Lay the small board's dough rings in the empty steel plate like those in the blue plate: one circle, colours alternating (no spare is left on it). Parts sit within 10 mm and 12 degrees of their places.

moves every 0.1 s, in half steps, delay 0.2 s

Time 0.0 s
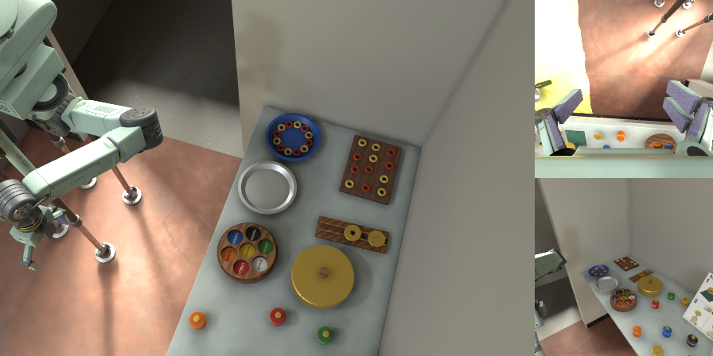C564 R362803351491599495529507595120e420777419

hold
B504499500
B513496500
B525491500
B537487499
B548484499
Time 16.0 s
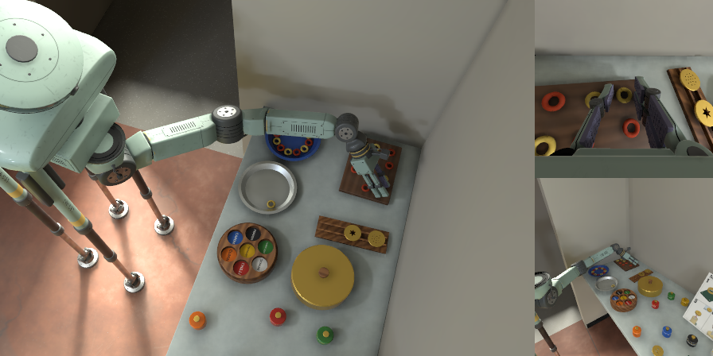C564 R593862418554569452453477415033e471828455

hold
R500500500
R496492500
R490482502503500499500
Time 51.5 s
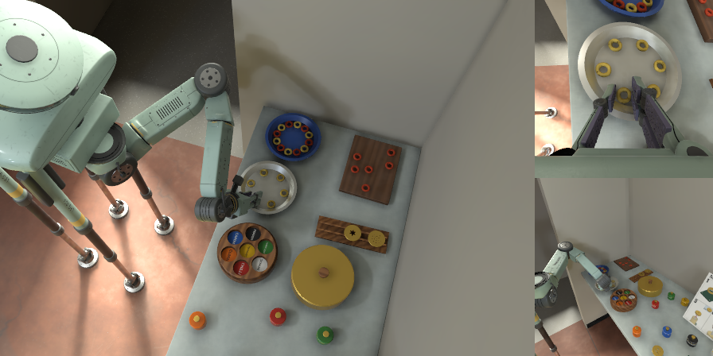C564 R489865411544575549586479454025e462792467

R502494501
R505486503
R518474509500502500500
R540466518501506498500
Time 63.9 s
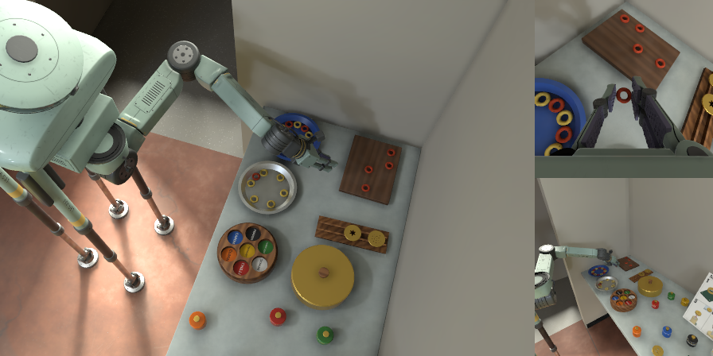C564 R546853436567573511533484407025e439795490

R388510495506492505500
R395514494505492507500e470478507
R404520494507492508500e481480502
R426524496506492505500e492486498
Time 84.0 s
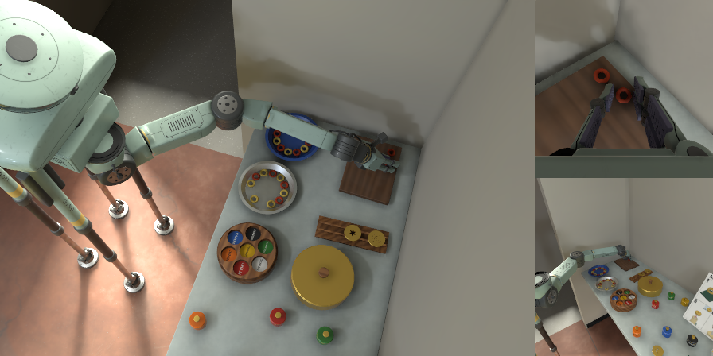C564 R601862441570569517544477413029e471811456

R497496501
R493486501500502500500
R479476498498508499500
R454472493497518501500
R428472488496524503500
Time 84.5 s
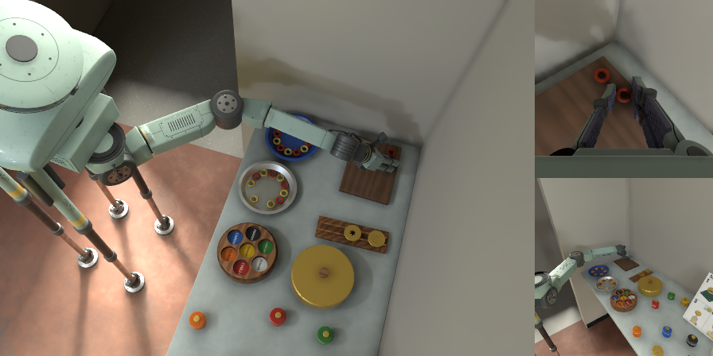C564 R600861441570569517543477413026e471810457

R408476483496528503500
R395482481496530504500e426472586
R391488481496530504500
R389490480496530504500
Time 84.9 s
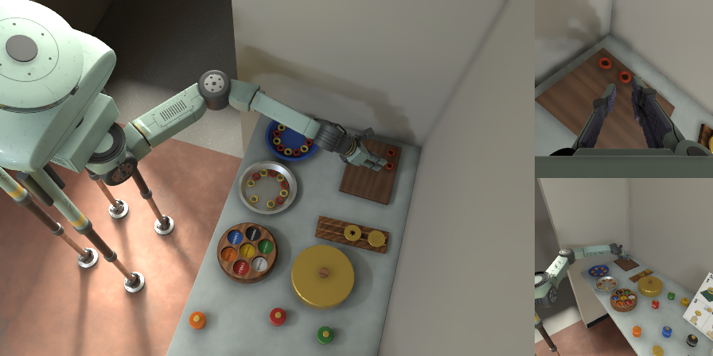C564 R586855438572570504529476408026e460805473

R392494479496530504500
R390496478496532504500
R392496479494532504500
R392498479496530504500
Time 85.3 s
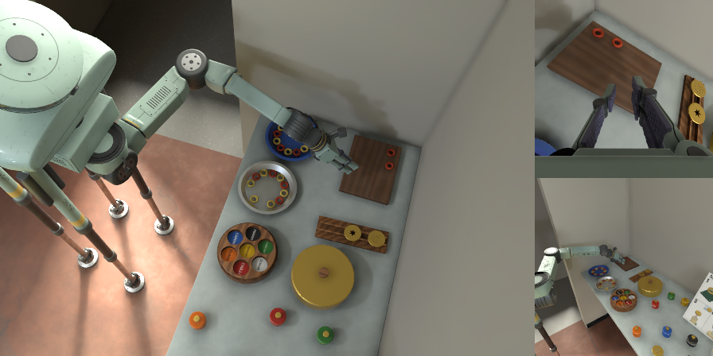C564 R563853434569571487510474404026e443802488

R392500479496530504500
R393502477496530504500
R390504478496532504500
R390506478496532504500
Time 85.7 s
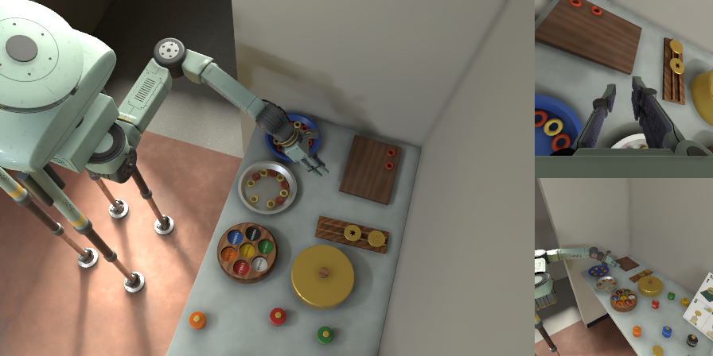C564 R540853430563572471489471405026e426802498

R390506478496532504500
R390508478496532504500
R390510478496532504500
R396514479494530504500
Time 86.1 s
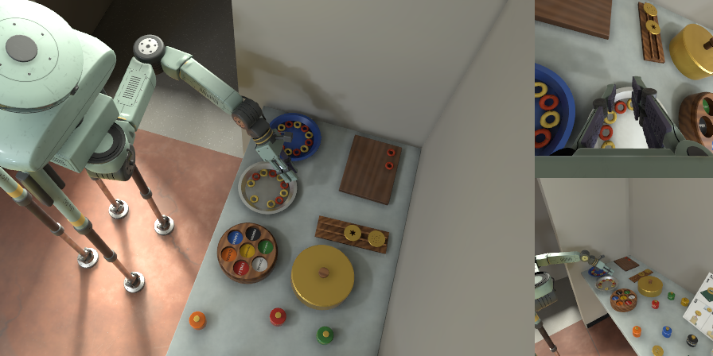C564 R517854426554572456470468410026e410806504

R407516480494532504500
R428518484496530503500
R452520489498524504500
R474516494498516504500
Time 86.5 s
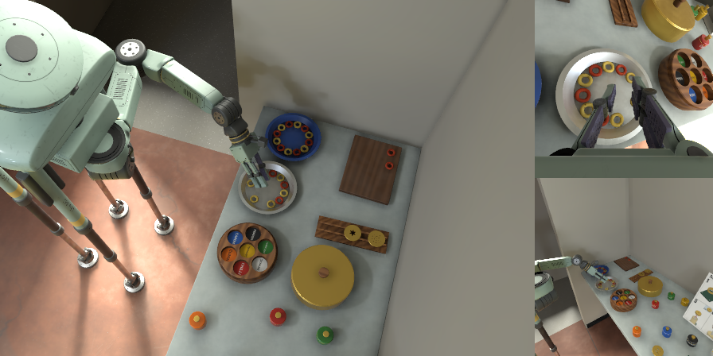C564 R495856421541571443452465420026e394814506

hold
hold
hold
hold
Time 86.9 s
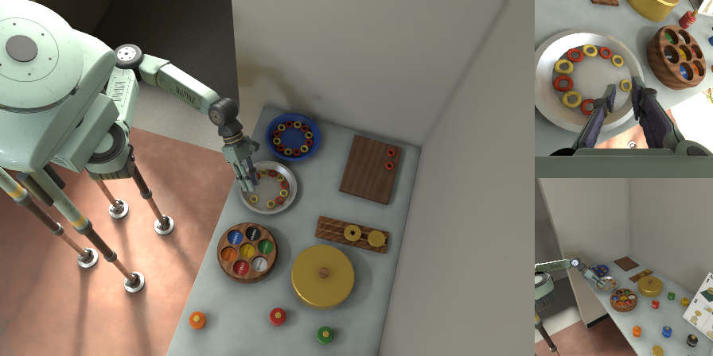C564 R488859420533571438443463427026e391819506

R516498504500500500507
R535494506500496500500
R559490512501490498500
R578486519502486496500
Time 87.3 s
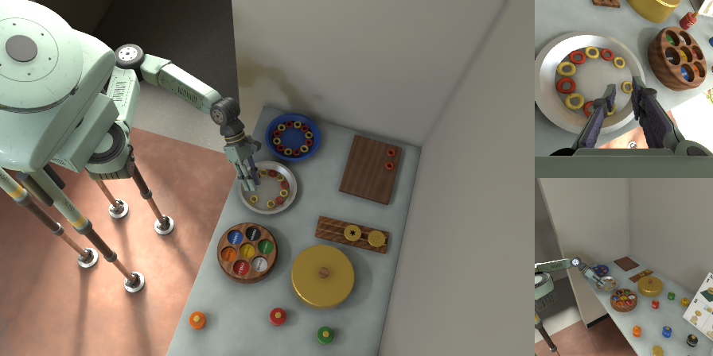C564 R491859420533571438443463427027e393819506

R592484522504482497500
R598482523504480497500
R602480524504480496500
R601482526504478496500
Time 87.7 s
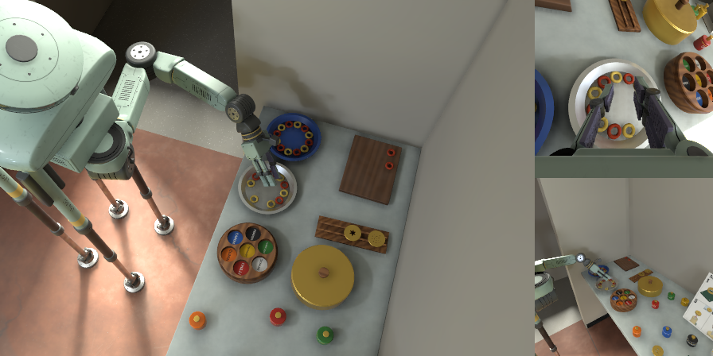C564 R508856424541572443451465420033e403816505

R602482524502478496500
R602482524503478495500
R605482526504478496500
R604484525504478496500
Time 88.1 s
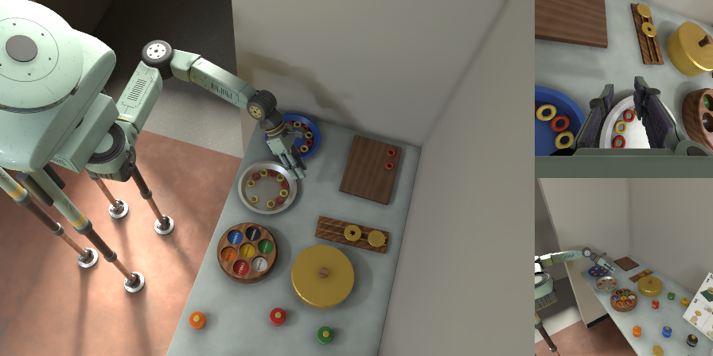C564 R529852429550572451462467413033e417810502

R604486525504478496500
R604488525504478496500
R605488526503478495500
R605492524503478495500
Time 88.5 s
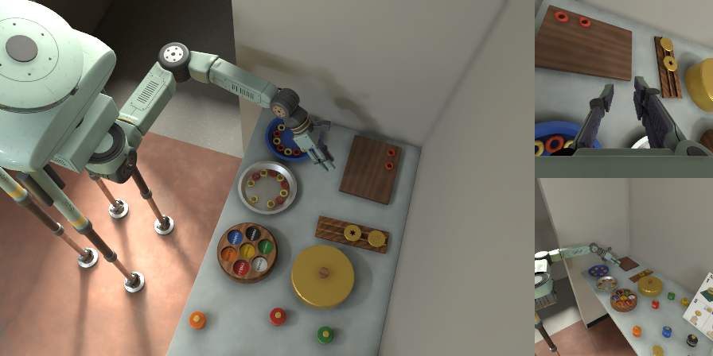C564 R551849435558572461475471408033e431806496

R605496524504478496500
R603500523504480496500
R606506520504478496500
R601514517504478496500
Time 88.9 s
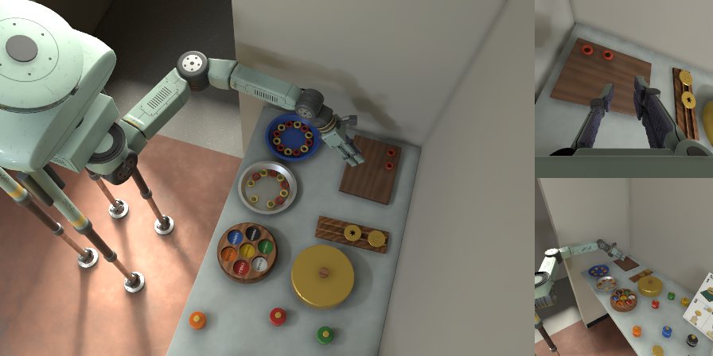C564 R574847439565571472488473404033e446804487

R590526512504478496500
R572538507504480496500
R549538500504482496500
R525530499504486497500
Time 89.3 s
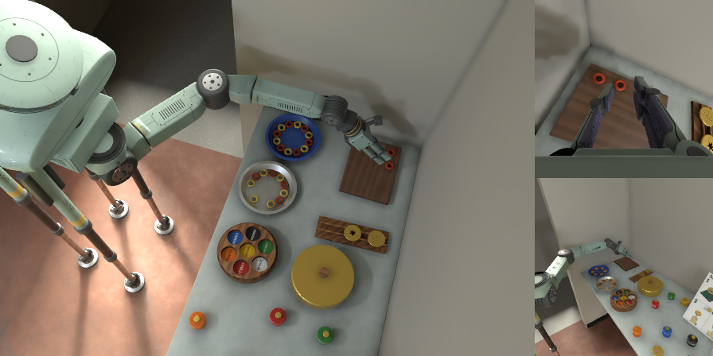C564 R594851442569570484502475403033e461806472

R510516498501492498500
R502508501
hold
hold
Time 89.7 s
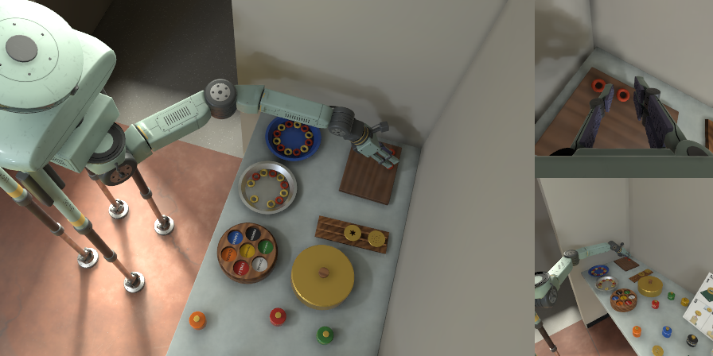C564 R599856442571569490509476403033e466809465

R503506499500486500500
R504512496500472500500
R506514492500468500500
R505514494500466500500
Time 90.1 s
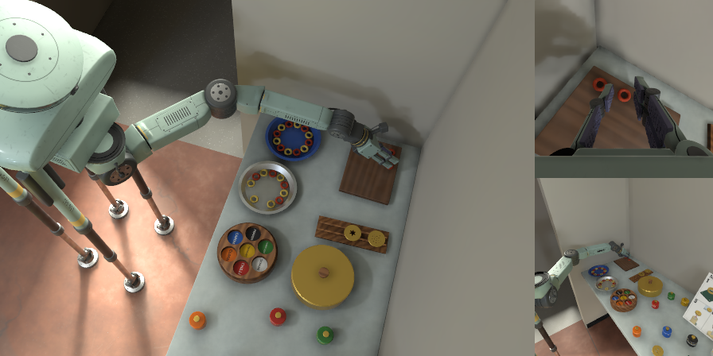C564 R599857442572569495516476404033e467808464

R504514496500466500500
R504514496500468500500
R504514497500480500500
R501516498
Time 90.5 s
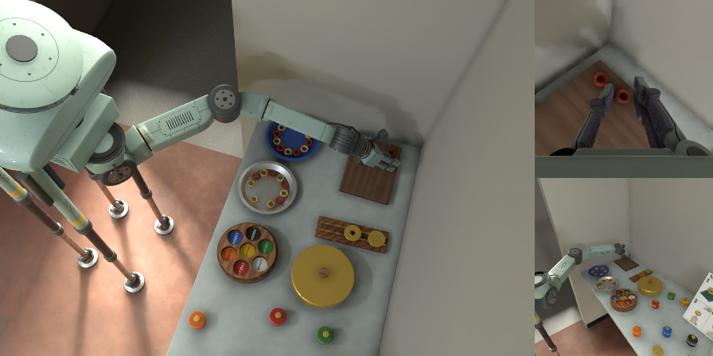C564 R601860441571569512539476411033e470805458

R499510502502498501500
hold
R500500500500500500500
hold
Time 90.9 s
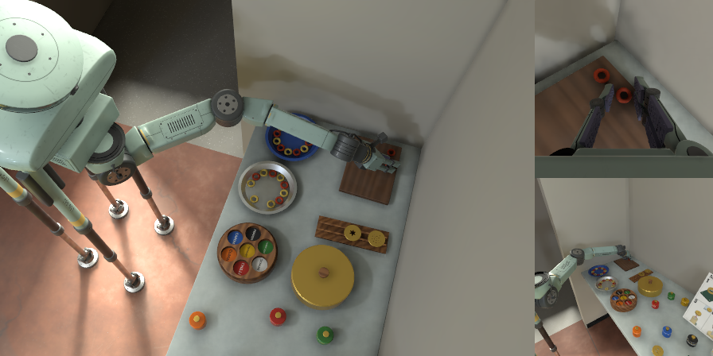C564 R601862440570569517544477413033e472806455

R500500500500500500492
hold
hold
hold
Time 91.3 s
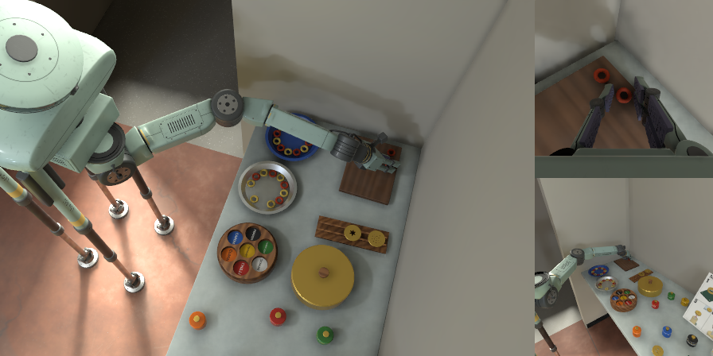C564 R601862440570569517544477413031e472806455

hold
R496492500500502500500
R486482497500506500500
R464472495497514501497
R440470490496522503496
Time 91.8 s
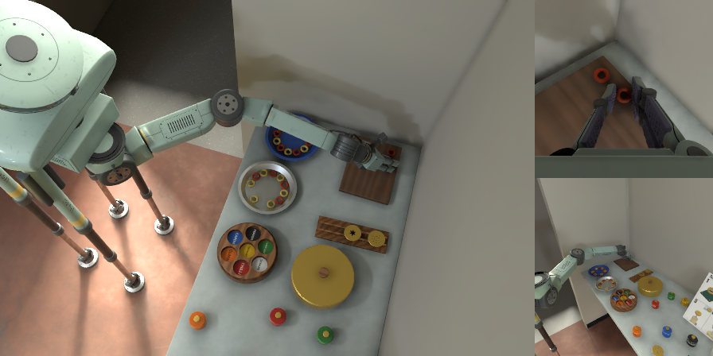C564 R600862440570569517544477413025e472805455

R417474487496526503490
R400480481496528503510
R391484481496530504500
R391488481496530504500e419468571
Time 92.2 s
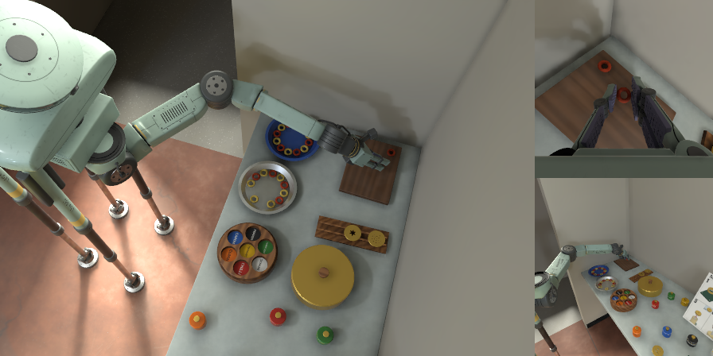C564 R589856439571570506532476408023e463799468

R394492480496530504500e422474562
R391496481496532504491e419482558
R389496480496532504500
R389498480496532504500
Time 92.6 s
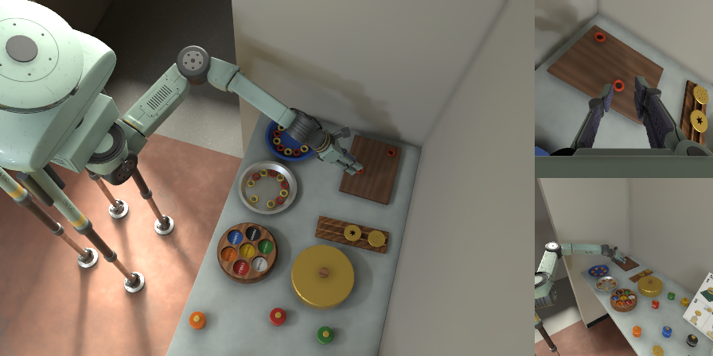C564 R566853434570571490512474404034e446792484

R390500478494532504500
R390504478494530504500
R392504479496530504500
R392504479496530504500
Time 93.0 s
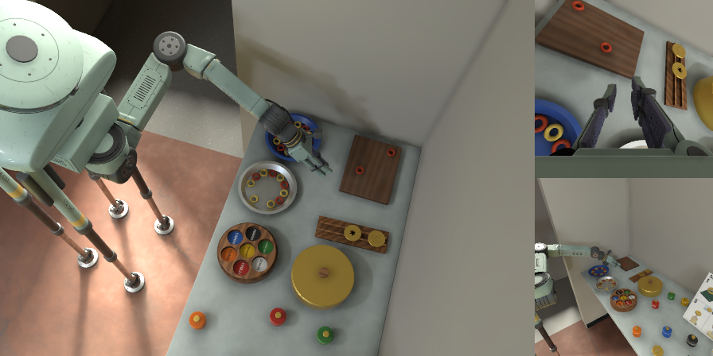C564 R542853430564572472491471405024e428790495

R392504479496532504500
R393506477496532503500
R392510479496532503500
R395512478496530504500
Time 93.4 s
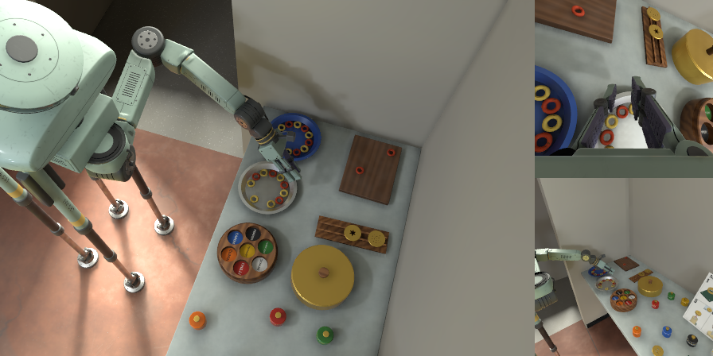C564 R519853426555572458472468409024e411794502

R401516479496532504500
R413518481496532504500
R439518487496526504500
R465518494496520503500
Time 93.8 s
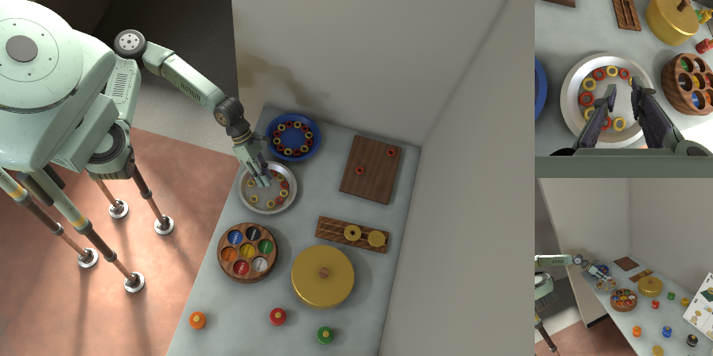C564 R497856422543572445453466418024e396803505

R484512496
R496506498499506502500
hold
R500500500
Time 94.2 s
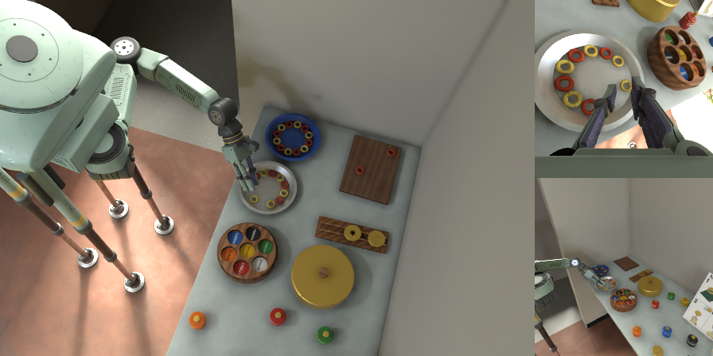C564 R488859420534571438443463427024e391811506

R500496500500500500509
R508484502
R516470504
R529448508501498498500
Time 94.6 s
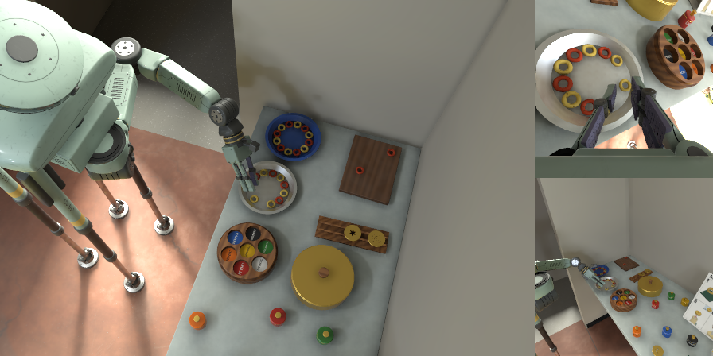C564 R488859420532571438442463428024e392812506

R540430509
R552420513502498496500
R560416514502498496500
R565416517502498496500
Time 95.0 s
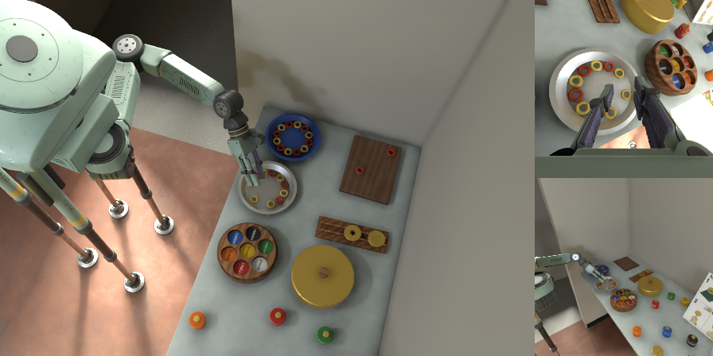C564 R494848421534571438442464427033e396807506

R570420517502498496500
R575426520502496496500
R579430522502496496500
R583436522
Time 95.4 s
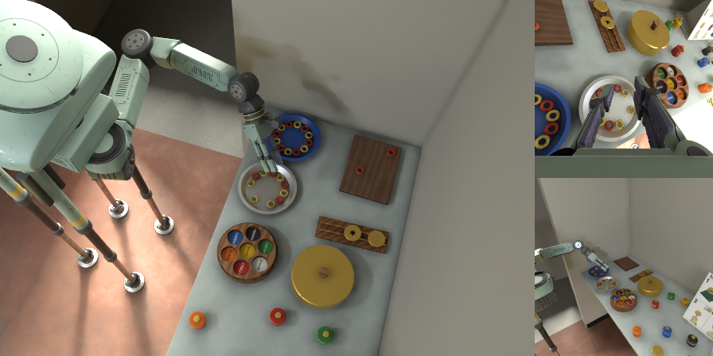C564 R508831425536571440443466426033e407799504

R589442523502498496500
R593454524502496496500
R597460526503496495500
R600476528
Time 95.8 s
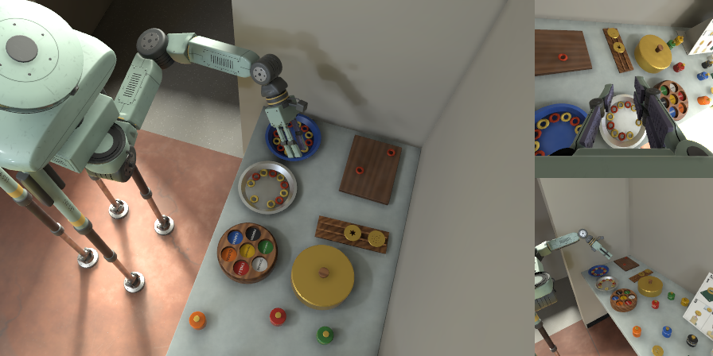C564 R525817430538571441443468424033e421794499

R603490527502498496500
R604512525502496496500
R600532523504496496500
R590554521504496496500
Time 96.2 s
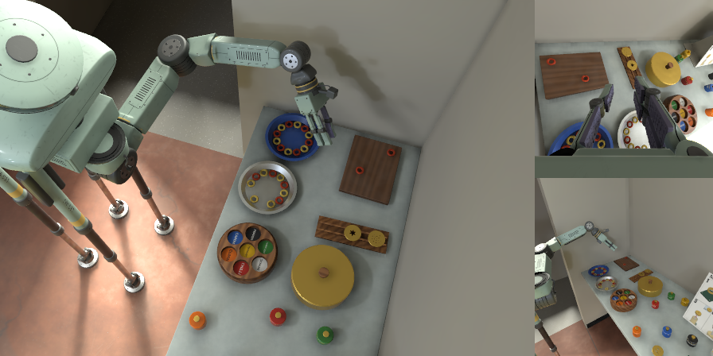C564 R547810435540571442443470423033e437792490

R580570515503496495500
R568588512503496495500
R555600507504496496500
R539604502
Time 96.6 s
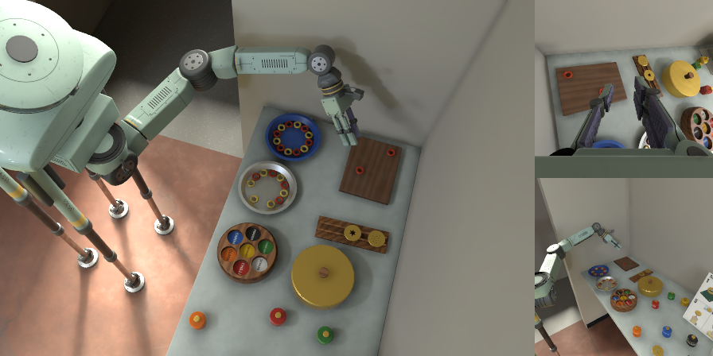C564 R566820439543571444444472422033e452797480

R528608498502496496500
R517602497503496495500
R509590496504496496500
R504564496
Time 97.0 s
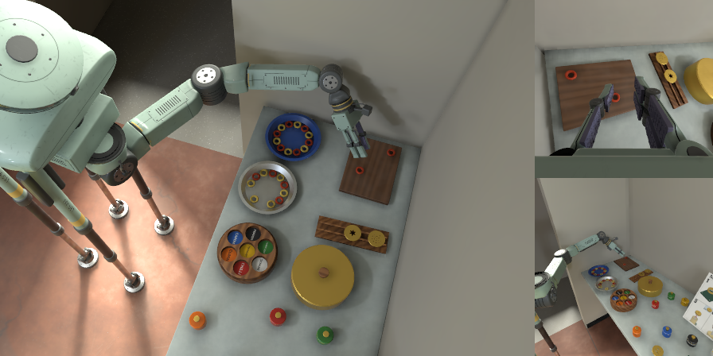C564 R575841440545571446445474421033e458808476

R502542496501498498500
R501520498
hold
hold
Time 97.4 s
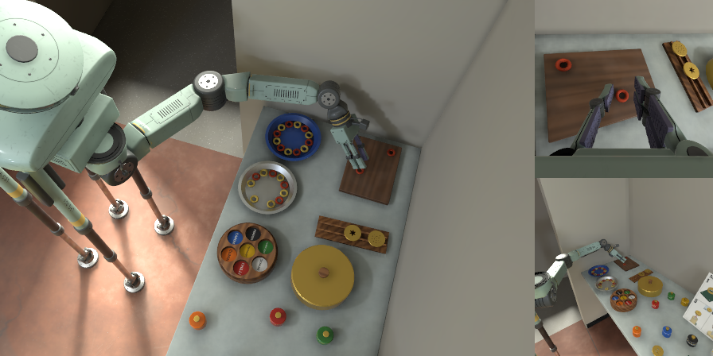C564 R576855439548571448446477419033e457816477

hold
hold
R503518495
R505534489
R504534491
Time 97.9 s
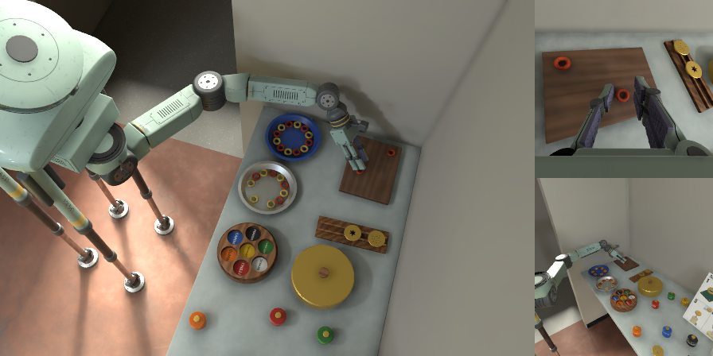C564 R576856439548571448446477419033e457816477

R502518496
R500508500
hold
hold
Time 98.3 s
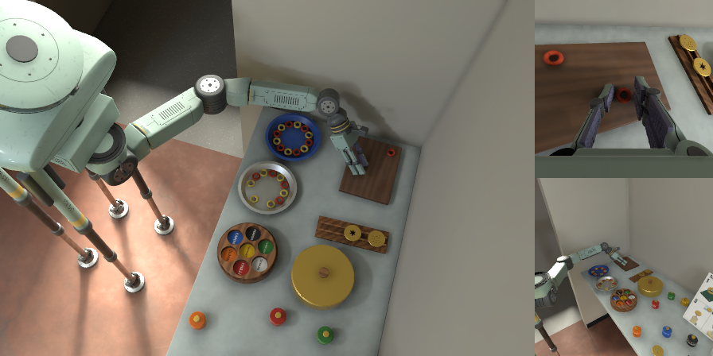C564 R577862437548571448446477419033e458819476

hold
R500500500500500500492
hold
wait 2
R498496499
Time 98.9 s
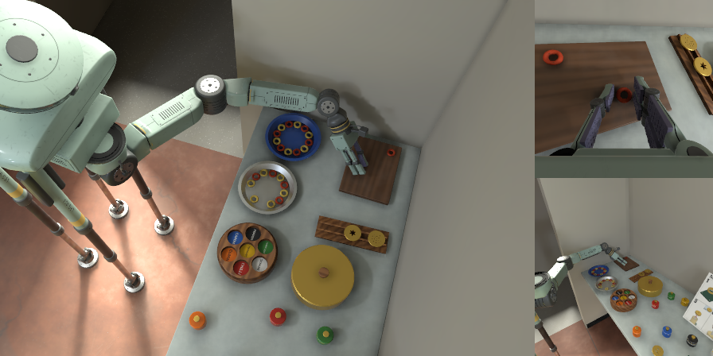C564 R577862437548571448446477419029e458819476

R495486497
R478476495
R454470493498502504500
R429470489e447474552
